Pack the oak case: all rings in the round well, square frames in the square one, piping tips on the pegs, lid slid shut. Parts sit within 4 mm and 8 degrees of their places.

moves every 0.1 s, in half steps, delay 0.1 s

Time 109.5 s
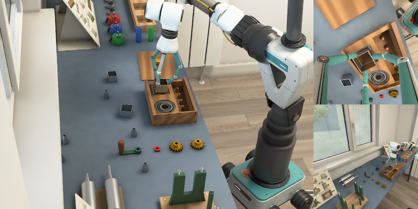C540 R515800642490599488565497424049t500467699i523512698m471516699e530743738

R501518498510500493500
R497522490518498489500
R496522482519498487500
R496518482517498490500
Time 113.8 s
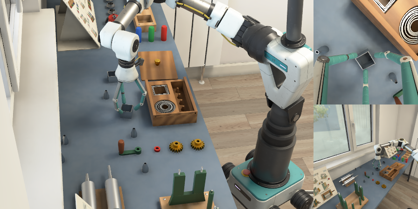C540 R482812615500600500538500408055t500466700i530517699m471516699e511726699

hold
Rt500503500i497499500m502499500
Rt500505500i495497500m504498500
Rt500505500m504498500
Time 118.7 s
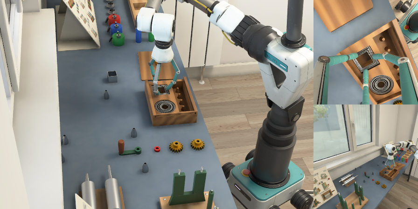C540 R514806641500600501563500422049t500468699i524515699m472517699e524735728

Ri503501500
Ri503501501
Ri503502501
Ri504502501
hold
Ri505502501
R500494500
R494478505
R478460514i505503501
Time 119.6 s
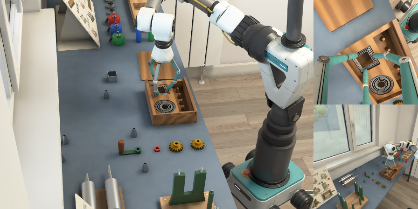C540 R514805641500600501563500422053t500468699i529517699m471517699e524734729

R444460533i501501500e514518522
R412474552500498500500i499499500e514534528
R387492566500496500500
R380500573
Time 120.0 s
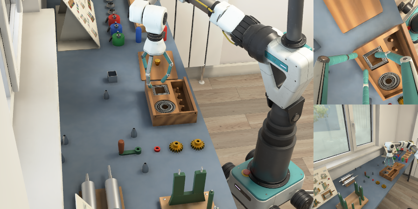C540 R502801648501600500564500423054t500467699i530517700m471517699e526738732

R376502575500494503500
R379504575t500499500
R376504575500494503500
R380506573
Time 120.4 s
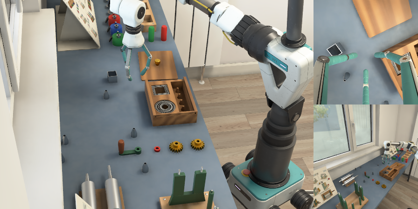C540 R481802660501600500566499425054t500467699i529517700m471517699e528741735

R394508564
R415512552
R448510531
R474504516500498503500
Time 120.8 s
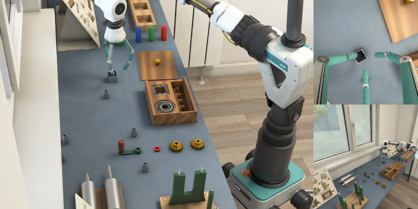C540 R466804669501600500567499426054t500467699i529517700m471517699e527740734

hold
hold
hold
hold
hold
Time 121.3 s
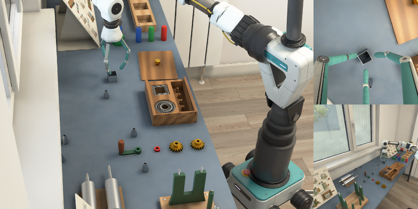C540 R464804669500600500567500426054t500467699i529517700m471517699e527740733

hold
R506496499
hold
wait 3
R502518501501502498500e496512499
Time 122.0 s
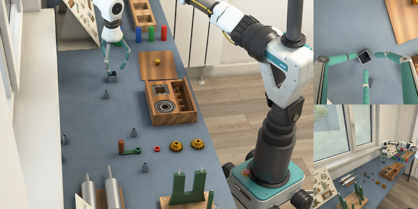C540 R464804669500600500567500426054t500467699i529517700m471517699e527740734

R502538501t500502500i497499500m502499500
R502548501i496498499m504498499
R502540501t500507499i491495498m509495498
R503522500t500501500i499499500m501499500
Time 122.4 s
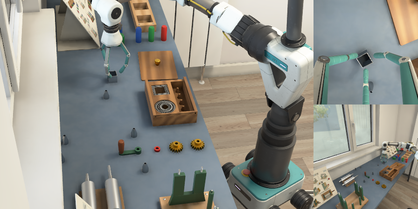C540 R464811670501600500567500426045t500470699i524514699m476514698e526742734

R503510500i502501501m497501501
Rt500498501i504502501
Rt500502501i498499501m501499501
Rt500504500i496498500m504498500
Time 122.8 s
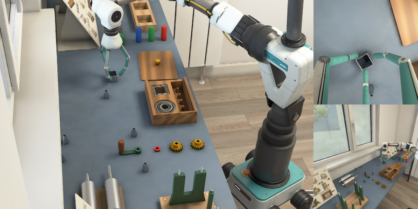C540 R464812670501600500567500426047t500470700i526515700m474515699e526743734

Rt500505500i495497500m504498500
Rt500506500i496498500m505497500
Rt500504499i496497499m505497499
Rt500507498i492495497m510493497
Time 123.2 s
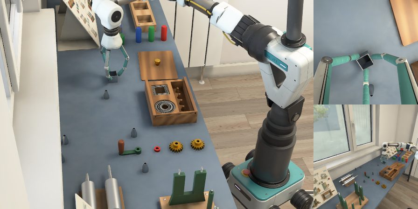C540 R464812670500600500567500426038t500474700i520512700m477515700e526743734

R503492500t500510497i488493496m514489495
R504472498t500510497i489494496
R511446495t500506498i494498498m508492497
R532422484498502503500
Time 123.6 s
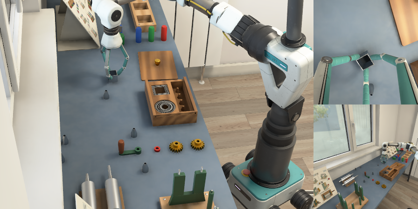C540 R464809669500600500567500426036t500474699i518510698m478514699e526742734

R560414469495502504500i495498499
R586424454494502505500t500508498i494497498m510491496
R606444443492502504500t500509498i493496498m512490496
R616464436491502506500t500510497i491495497m513490495
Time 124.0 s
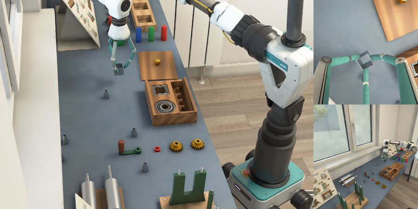C540 R475797663498600497566499425036t500474699i518510698m478513699e529741736

R621478435491502506500i491496497
R621484435491502506500m513489495e510522517
R623488433491504506500e506516509
R623490433489504505500e503506502
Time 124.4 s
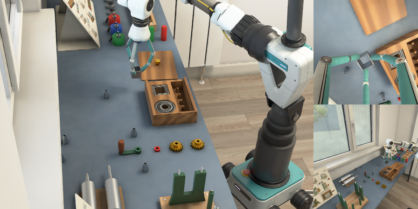C540 R494795652493599492565498424035t500474698i518510698m478513699e531743738

R619494435490502503500e502494501
R606500443493502502500e497490498
R586508454
R554508470m512488496
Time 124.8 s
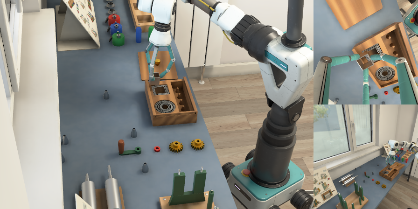C540 R512795643491599488564497423035t500474698i518510698m478513699e530741737

R528504486498500499500
hold
hold
hold
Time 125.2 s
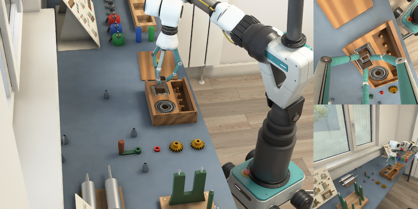C540 R515796641491599488564496423035t500474698i517511698m477513699e530740737

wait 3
Ri493496498
hold
hold
R500510500500496500500
R499522502500492500500
R499526502
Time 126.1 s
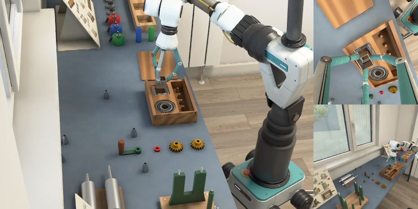C540 R515796641492599488564496424035t500474698i517511698m477513699e530741737

R500520500
R503512502
R508508503i494497499m513488495
R508508506
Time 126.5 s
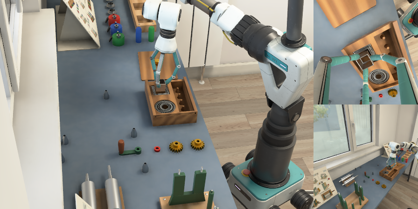C540 R514800642492599487566496425036t500474698i517511698m477513699e530742738

R508508506
R503514500508500496500
R498520493515500489500
R495522486521500485500
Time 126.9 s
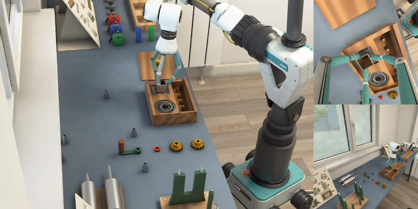C540 R515802642493599489566496425036t500474698i517511699m477513699e529741736

R496520482521502485500
R499514487514502491500
Rt500507499i496498499m510491497
R502502497t500503500i499499500m503497499
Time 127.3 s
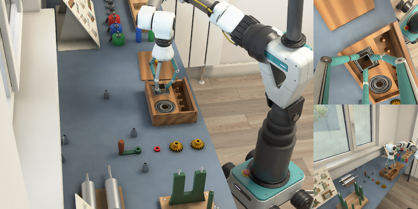C540 R514806641500600500566499424036t500474699i517511699m477513699e524735729

Rt500499500i501500500m499500500
Ri501501500m499501500
Rt500499500i502501500m499501500
Rt500499500m499501500
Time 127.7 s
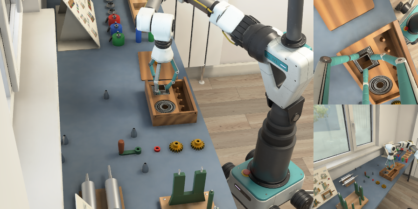C540 R514806641501600500565500424039t500472699i519511699m476514699e524735729

Ri503502500m499500500
Ri505503500
hold
Rt500499500
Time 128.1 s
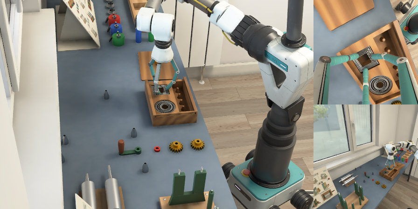C540 R514806641501600500565500424044t500471699i523514699m475514699e524735729

Ri502501500
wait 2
R503494500i502501501e504498505
R504480501e512466504
R504464501e522428504
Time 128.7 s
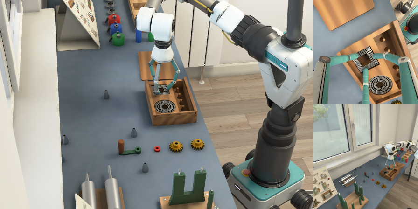C540 R514806641501600500565499424046t500470699i526515700m475514699e525734729

R506444499499500502500e530398502
R506430499e536380499
R503432500i500500499e534384498
R503438500e531392495
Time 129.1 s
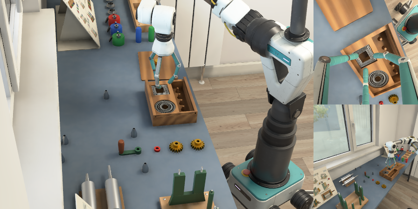C540 R515796641500600499566499424047t500470699i526515700m475514699e530715728

R501448498e525406493
R501450498e523412492
R500452500e520418493
R503450500e520416493
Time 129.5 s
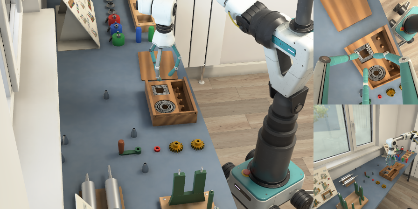C540 R515788641500600500565499424047t500470699i526515699m475514699e534699727

R503448500e523408489
R503446500e523402485
R501448498e524398480
R501456498500500500500e520400475
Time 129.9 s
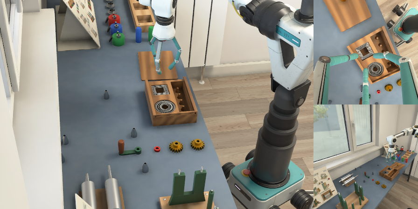C540 R515779641500600500565499424047t500470699i526515699m475514699e538683724

R501472498e519414474
Re514446481
hold
R501496498500500500500
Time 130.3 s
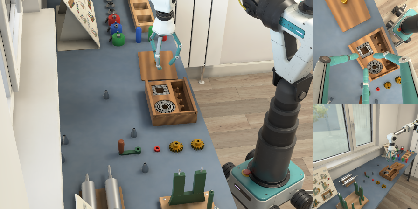C540 R515777641501600500565499424047t500470699i526515699m475514699e540671720

hold
hold
R503496500
R503494500t500502500i499499500m502499500
R503474500t500507500i494496500m507496500
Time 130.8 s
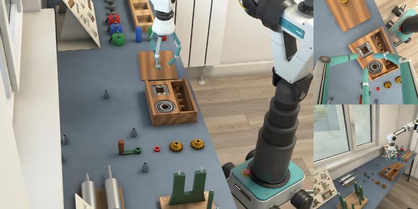C540 R514776641501600500566499424046t500471699i526515699m475514699e541671719

R503452500t500511500i491494500m509495500
R504434498t500504500i492495500m504498500
R504434498t500504500i497498500m503498500
R503452500t500501500i499500500m503499499
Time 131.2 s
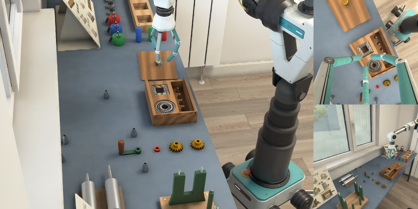C540 R514769641501600500565499424028t500479699i517509699m482510699e543669721

R503472500t500506499i495497499m508496498
Rt500500501i499500500m501500500
Rt500504499i495497499m504497499
Rt500498500i502501501m496502501
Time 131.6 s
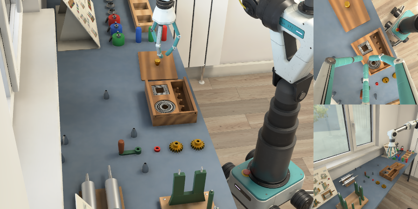C540 R514765641501600500566499424020t500483699i514508698m487508698e544668721

Rt500499500
B501502500
Rt500499501 B505508500
B510518500
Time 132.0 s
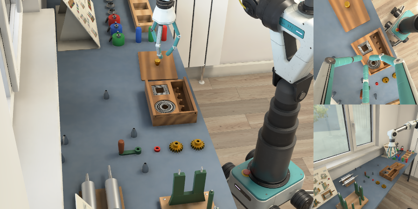C540 R514765641501600500565499424024t500482699i516509699m484509699e544668720

B516529500
B521538500
B526546500
B530552500
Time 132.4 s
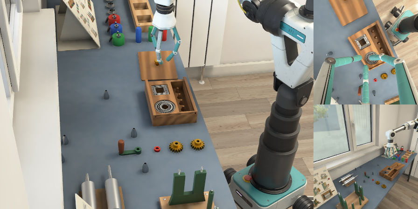C540 R516765627501600500565499424024t500481700i516509699m484509699e546666702

B533556500
B534559499
B535561500
B535561500
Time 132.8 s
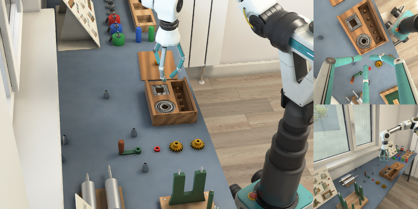C540 R518765599501600500565500424024t500481700i516509699m484509699e548667675

R502498501 B535559500
B533556500
B530552500
B526546500
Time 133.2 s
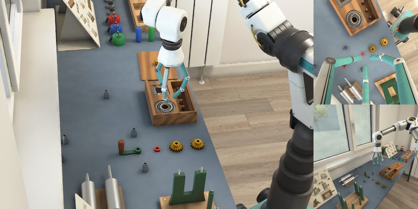C540 R520765571501600500565500424024t500481700i516509699m484509699e550668649

B521538500
B516529500
B511520500
B506510500
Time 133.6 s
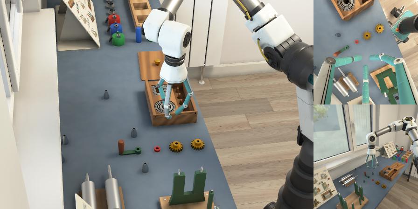C540 R522765554501600500565500424024t500481700i516509699m484509699e551668635

hold
hold
hold
hold
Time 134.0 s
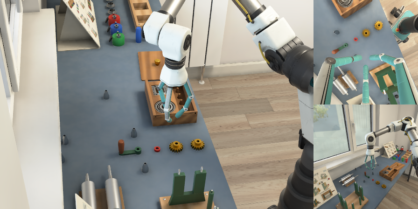C540 R521765553501600500565499424024t500481700i516509699m484509699e551668634

hold
hold
hold
hold
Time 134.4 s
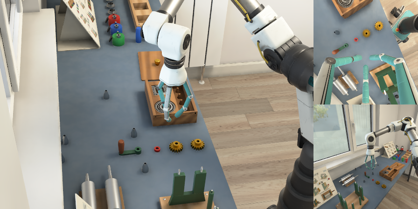C540 R521765553501600500565499424024t500481700i516509699m484509699e551668633

hold
R476510500
R447522498
R411538497499500504500
